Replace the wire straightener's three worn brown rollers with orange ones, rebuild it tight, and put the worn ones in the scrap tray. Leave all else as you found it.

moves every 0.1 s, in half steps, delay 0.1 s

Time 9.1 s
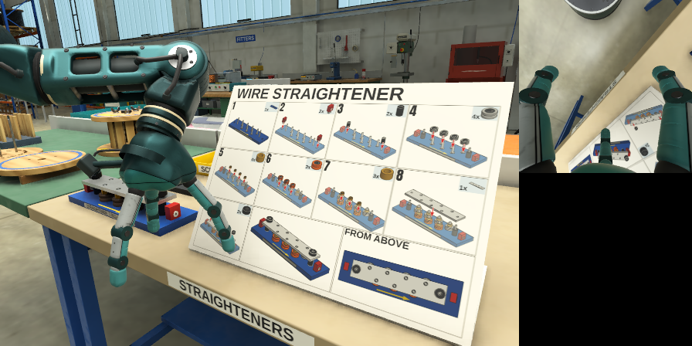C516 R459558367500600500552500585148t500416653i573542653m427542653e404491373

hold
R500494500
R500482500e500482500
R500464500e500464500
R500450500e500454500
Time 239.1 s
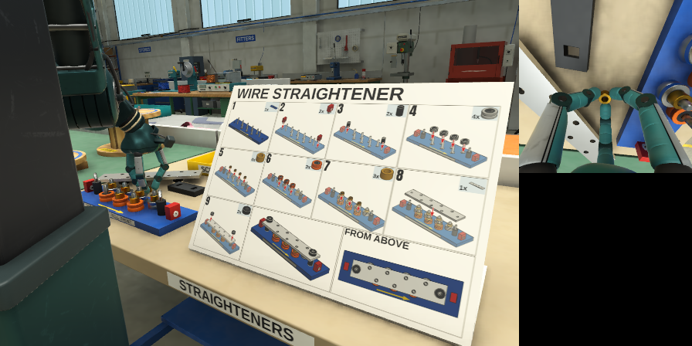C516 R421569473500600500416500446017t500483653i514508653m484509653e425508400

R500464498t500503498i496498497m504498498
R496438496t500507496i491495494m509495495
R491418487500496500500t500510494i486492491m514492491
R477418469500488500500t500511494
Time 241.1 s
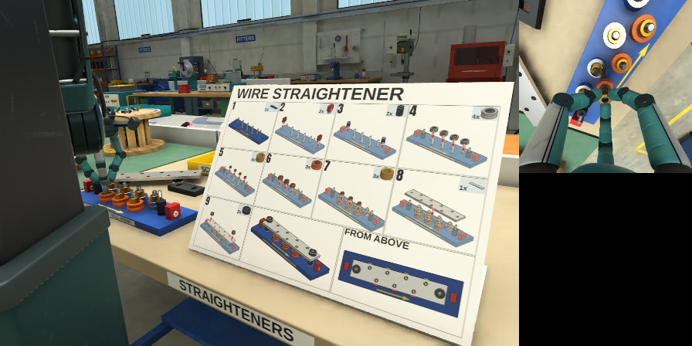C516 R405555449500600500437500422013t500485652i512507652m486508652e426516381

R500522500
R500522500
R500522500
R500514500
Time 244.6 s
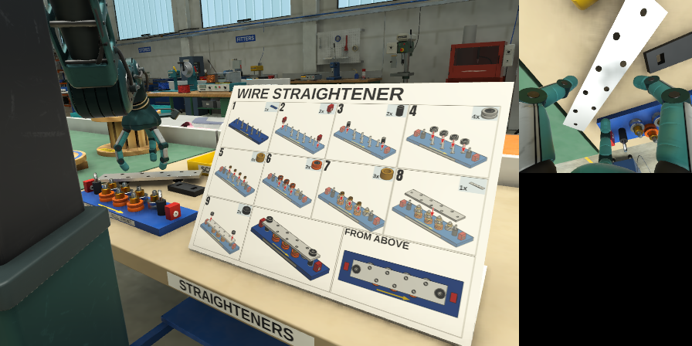C516 R418558489500600500497500400095t500444653i548528653m452528653e429505406

R500538502
R500538500
R500528500
R500516500
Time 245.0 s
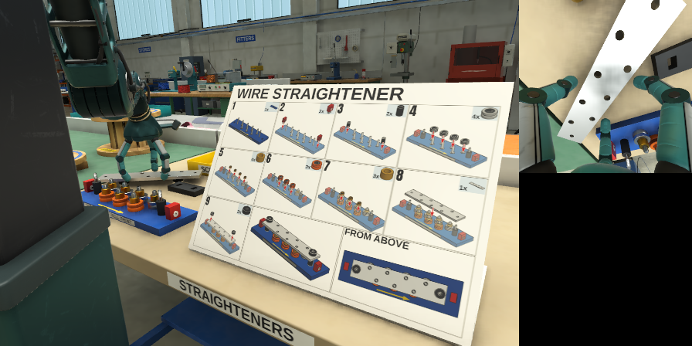C516 R418565489500600500497500400095t500444653i548528653m452528653e429505407

hold
hold
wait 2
Rt500511500i490494500m510494500
Rt500521500i485492500m515492500
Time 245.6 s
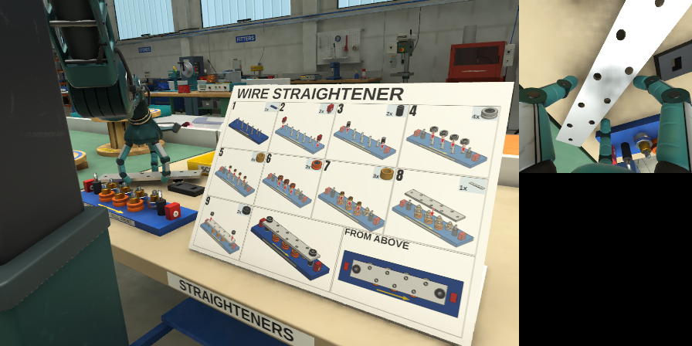C516 R418567489500600500497500400095t500444653i548528653m452528653e429505407

hold
Rt500516499m509495499
Rt500524496i488493498m513492498
Rt500532492i482490496m518489496
Rt500536489i478487494m522487494
Rt500538487i477487494m522487494
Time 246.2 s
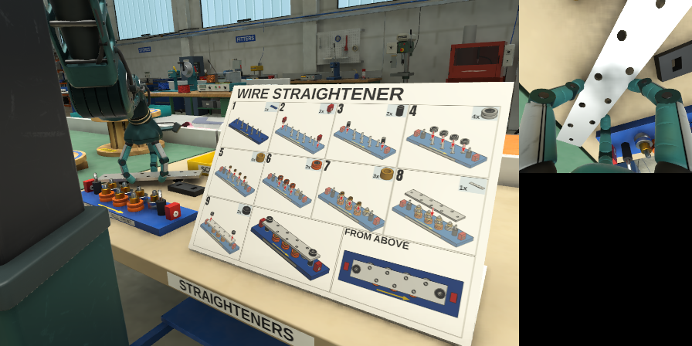C516 R418567489500600500497500400072t500456654i538522653m462522653e429505407

Rt500538486m522487494
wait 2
R500494498
R500484498
R500466500
R500446500
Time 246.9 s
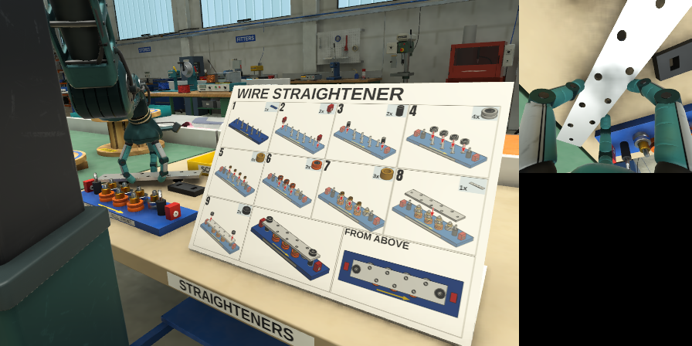C516 R418566489500600500497500400072t500456654i538522653m462522653e429505406

R500424484500506498500
R498414464500514498500
R495436433500526500500
R496466411500534500500
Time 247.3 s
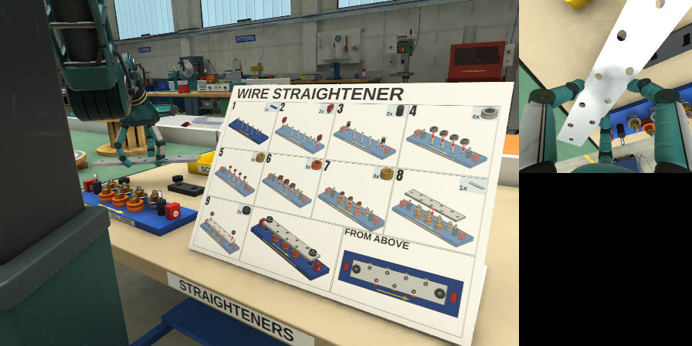C516 R418552486500600500492500400071t500456654i538522653m462522653e429507404

R497490397498540500500
R497494397500540500500
R497498399500540500500
R497500399498540500500
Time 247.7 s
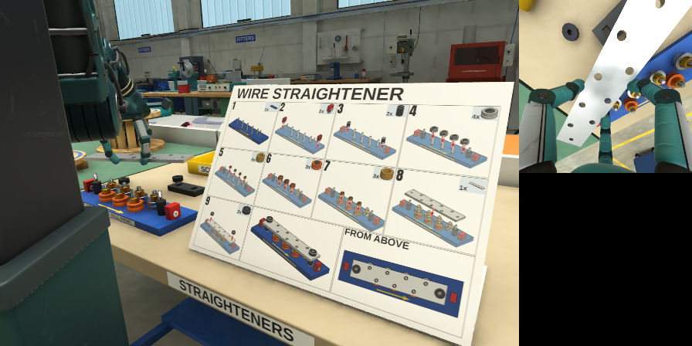C516 R417548467500600501467501406071t500456654i538522653m462522653e429513390

R497500401498540500500
R496502407498536500500
R498508431498526500500
R500516460498516500500
